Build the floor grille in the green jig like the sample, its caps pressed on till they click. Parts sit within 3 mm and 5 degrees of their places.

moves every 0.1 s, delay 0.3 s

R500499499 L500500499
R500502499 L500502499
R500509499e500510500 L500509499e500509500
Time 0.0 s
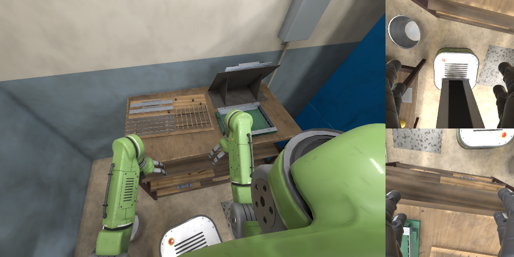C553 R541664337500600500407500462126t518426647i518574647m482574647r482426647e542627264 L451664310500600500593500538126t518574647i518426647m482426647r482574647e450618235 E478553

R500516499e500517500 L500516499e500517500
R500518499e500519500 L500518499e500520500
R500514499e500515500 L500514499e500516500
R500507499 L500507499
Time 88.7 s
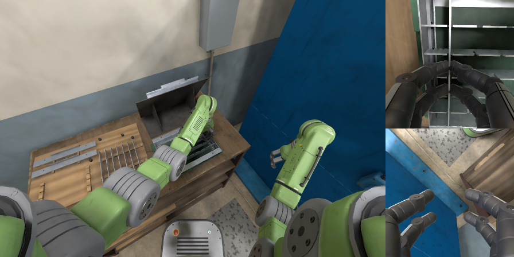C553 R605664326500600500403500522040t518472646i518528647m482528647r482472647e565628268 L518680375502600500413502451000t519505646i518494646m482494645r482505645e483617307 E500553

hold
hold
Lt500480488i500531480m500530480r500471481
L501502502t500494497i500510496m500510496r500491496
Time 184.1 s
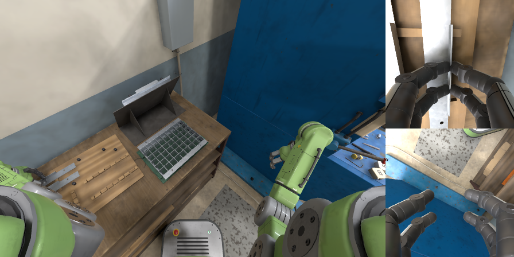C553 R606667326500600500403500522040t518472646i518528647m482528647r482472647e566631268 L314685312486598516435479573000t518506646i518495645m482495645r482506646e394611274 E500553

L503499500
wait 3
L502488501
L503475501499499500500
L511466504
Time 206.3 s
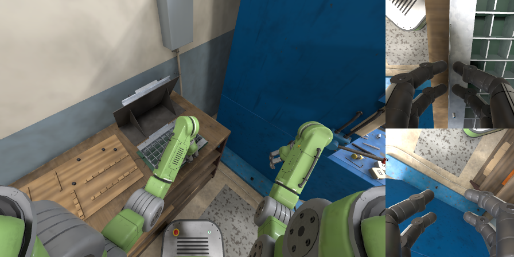C553 R605667326500600500403500522040t518472646i518528647m482528647r482472647e565631268 L496673341500600500430500571007t518512646i518488646m482488646r482511646e465629275 E500553

hold
Lt500503501i500496501m500497501r500504501
Lt500518505i500482505m500482505r500519505
Lt500539505i500460505m500460505r500540505
Lt500550500i500448500m500447500r500553500
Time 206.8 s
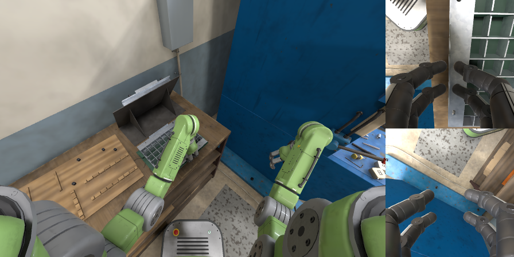C553 R605667326500600500403500522040t518472646i518528647m482528647r482472647e565631268 L496673341500600500430500572009t518513647i518487647m482487647r482512646e465629275 E500553

Lt500542495i500455495m500455495r500545495
Lt500525494
Lt500511497
Lr500504499
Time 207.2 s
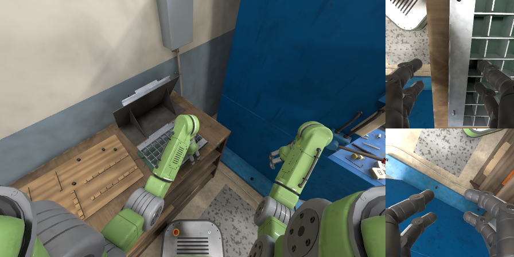C553 R605667326500600500403500522040t518472646i518528647m482528647r482472647e565631268 L496673341500600500430500572109t518563650i518438650m482437650r482562650e465629275 E500553

hold
Lt500498500i500501500m500501500r500498500
L496498501t500486500i500507500m500507500r500492500
L488494501t500487500i500512500m500512500r500488500
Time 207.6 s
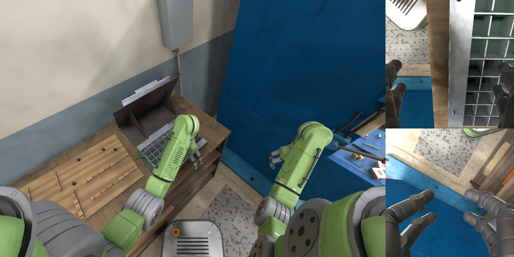C553 R605667326500600500403500522040t518472646i518528647m482528647r482472647e565631268 L496673341500600500430500572126t518574647i518427647m482427647r482574647e465629275 E500553

L481495501500495500500t500490500i500511500m500511500r500489500
L476498501500489500500t500494500i500511500m500511500r500489500
L468500501499482500500t500495500i500511500m500511500r500489500
L460501501499477500500t500496500i500511500m500511500r500489500
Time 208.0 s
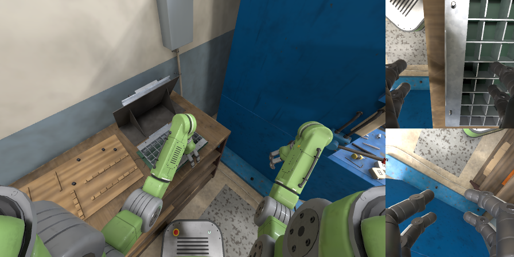C553 R605667326500600500403500522040t518472646i518528647m482528647r482472647e565631268 L489671341500600501427500568105t518560647i518439647m482439647r482561647e463628274 E500553

L453502501500473501500t500495500i500511500m500511500r500489500
L449501501500471501500t500494499i500511496m500511496r500489496
L447501501499469501500t500492499i500511492m500511492r500489492
L447502500499469501500t500492500i500512487m500512487r500488487
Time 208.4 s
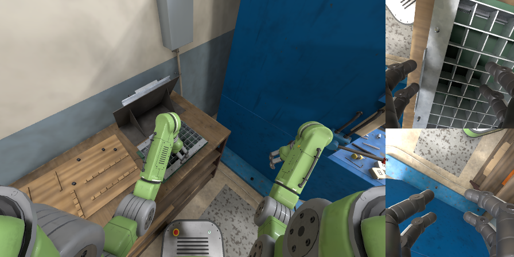C553 R605667326500600500403500522040t518472646i518528647m482528647r482472647e565631268 L474670341501600500410500543089t518555647i518450647m482450647r482550647e458630270 E500553

L446502501500469501500t500491496i500512487m500512487r500488487
L446501501500469501500t500491493i500511491m500511491r500489491
L446501501500469501500t500491490i500511496m500511496r500490496
L446501501499469501500t500489488i500506499m500506499r500494499
